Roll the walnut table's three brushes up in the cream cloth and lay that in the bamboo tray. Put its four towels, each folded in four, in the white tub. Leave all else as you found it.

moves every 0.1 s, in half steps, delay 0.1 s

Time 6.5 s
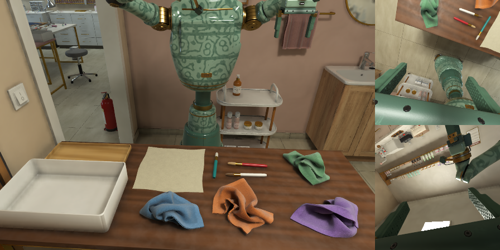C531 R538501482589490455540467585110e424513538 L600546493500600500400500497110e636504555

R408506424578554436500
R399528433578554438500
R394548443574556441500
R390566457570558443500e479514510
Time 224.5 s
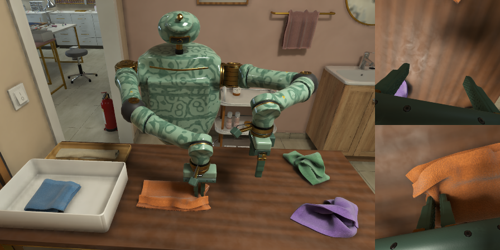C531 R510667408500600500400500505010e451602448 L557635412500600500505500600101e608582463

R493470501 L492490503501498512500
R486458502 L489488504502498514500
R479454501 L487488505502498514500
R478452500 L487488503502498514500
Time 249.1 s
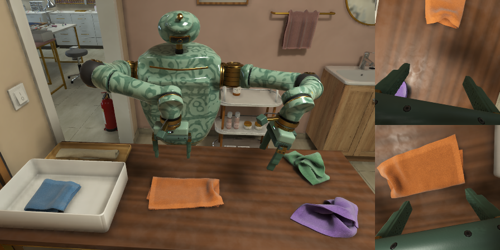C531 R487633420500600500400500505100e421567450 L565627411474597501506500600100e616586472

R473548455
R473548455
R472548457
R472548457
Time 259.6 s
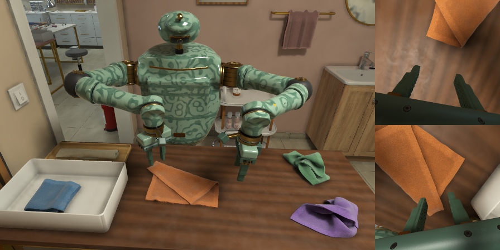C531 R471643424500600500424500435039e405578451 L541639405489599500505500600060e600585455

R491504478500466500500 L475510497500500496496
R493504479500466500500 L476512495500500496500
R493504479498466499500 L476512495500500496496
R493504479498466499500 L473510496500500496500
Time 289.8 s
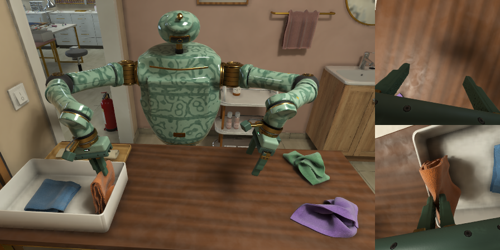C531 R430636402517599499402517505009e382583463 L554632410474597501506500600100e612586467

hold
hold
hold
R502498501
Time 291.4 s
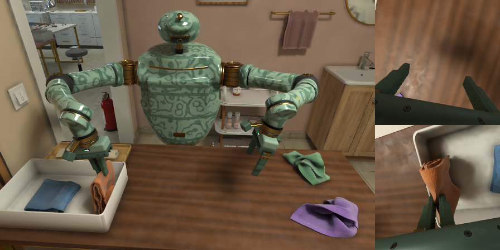C531 R431636402517599499402517505009e382583463 L554632410474597501506500600100e612586467

hold
hold
R495498502499500484500
R488498501498500468500
R483500503497502461500
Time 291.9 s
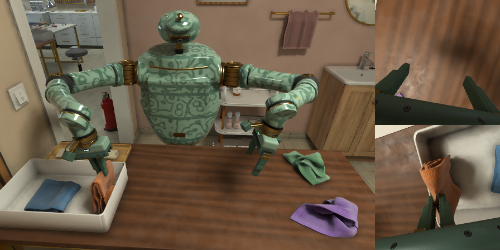C531 R430636402524597499403524505009e379586466 L554632410474597501506500600100e612586467

R481500502497502461500
R472508502496500462497
R458518504497500465500
R446524505498500472500
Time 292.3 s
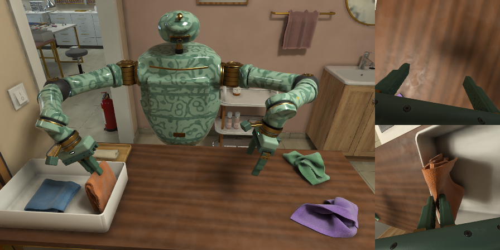C531 R425637402550587497414550504008e372593472 L554632410474597501506500600100e612586467

R446524505499500484500
R467514504
R489504504
hold
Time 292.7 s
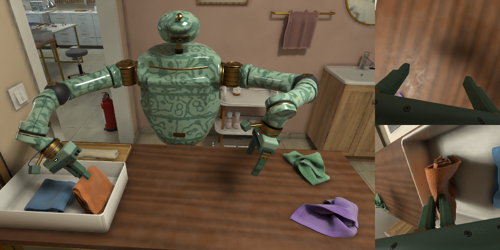C531 R416641402559581497419559504008e370596475 L554632410474597501506500600100e612586467

hold
hold
hold
hold
R474510503
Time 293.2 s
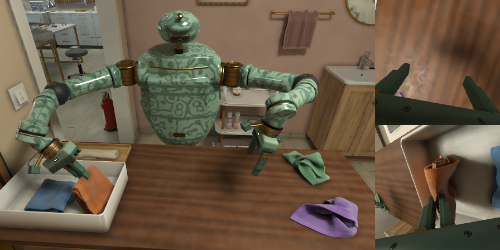C531 R416641402558581497419558504008e369596475 L554632410474597501506500600100e612586467

R449522504
R439532506
R445536507
R460534505
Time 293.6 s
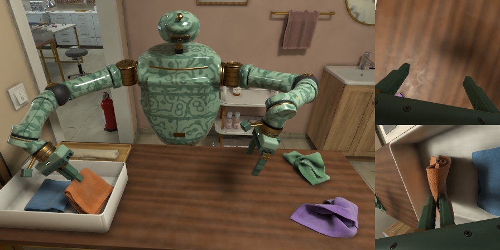C531 R406647403559581497419559504008e368599477 L554632410474597501506500600100e612586467

R472530502
R479530503
R480530504
R479542503
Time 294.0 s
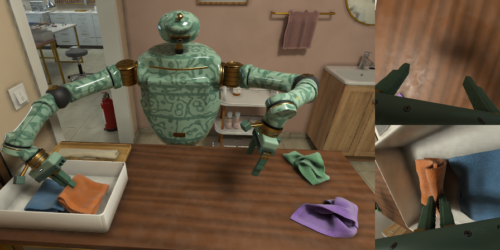C531 R400654403559581497419559504008e369602477 L554632410474597501506500600100e612586467

R479550503
R487536503
hold
hold
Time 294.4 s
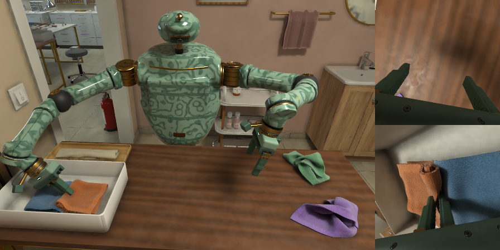C531 R396662403559581497419559504008e370605477 L554632410474597501506500600100e612586467

hold
hold
R497494501500500500511
R493490501500500500521
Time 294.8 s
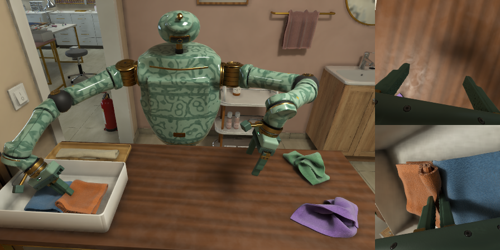C531 R396662404558581497419558504011e370605477 L554632410474597501506500600100e612586467

R488484501
R483476503500500500504
R474464503
R471454504499500502509
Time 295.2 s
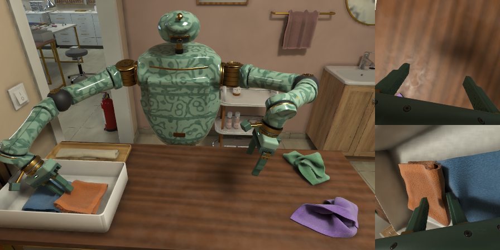C531 R393658404558581497419558504033e369603477 L554632410474597501506500600100e612586467

R488450505499500511500
R507450508501500521509
R517450511503500526500
R518450509504500529508
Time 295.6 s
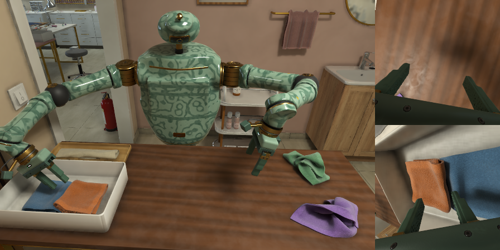C531 R392647405550587497413550504051e367597479 L554632410474597501506500600100e612586467

R518452509504500529500
R520452510504500529514
R528452516506498528500
R539452521512496526513
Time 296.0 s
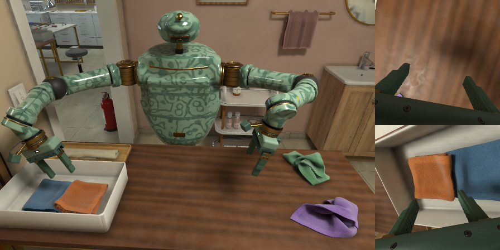C531 R396637407530595499405530506073e367589479 L554632410474597501506500600100e612586467

R541454525514496525500
R541454525516498526513
R541454525515498528500
R540456522514498525500
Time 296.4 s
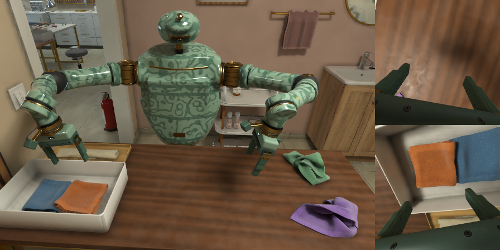C531 R404627412510599509401510506099e372580473 L554632410474597501506500600100e612586467

R524472514510498516500
R508488506
hold
hold
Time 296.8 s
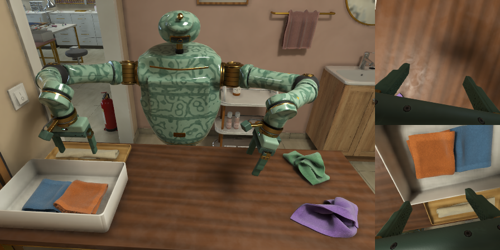C531 R409622415500599514400499505099e375576471 L554632410474597501506500600100e612586467

R511502501497490496500 L521498512502486496495
R523502503494480495500 L541498525504470493500
R527502504492474494500 L549496531504464493495
R527500504493474492500 L548496533504466493500
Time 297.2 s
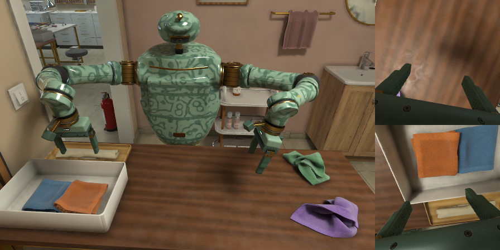C531 R412623415501599511400502495099e375578471 L559632414477597499492499600090e616585473

R526502502495474493500 L548498530504466491495
R526502502494474495500 L548498530504466491500
R526502502492474494500 L549496531506466492495
R525502503492476494500 L549496531506466492500
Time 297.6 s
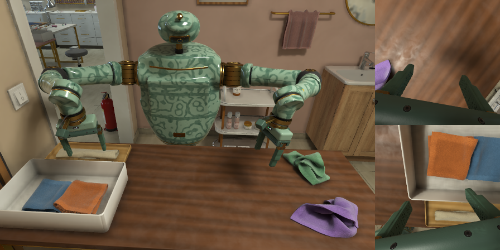C531 R417623415504600507403506476099e374580471 L570632420483599497466497594080e622585482

R525502503492476494500 L548496530504464491495
R527502504494474495500 L547498532504464491500
R527502504495474493500 L549496531504466491495
R528502503493474492500 L549496531504466491500
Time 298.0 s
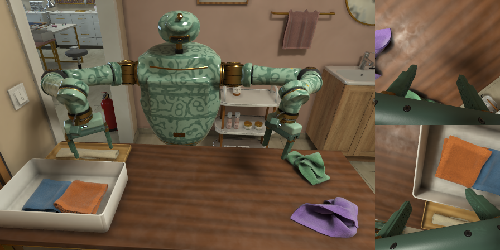C531 R423624416508600503410508457099e374582470 L580631427490599497443497582070e625586490

R526502502492474494500 L548496530504466491495
R525502503494476495500 L547498532504466491500
R527502504494476495500 L547498532504466491495
R527502504492474494500 L547498532506466492492
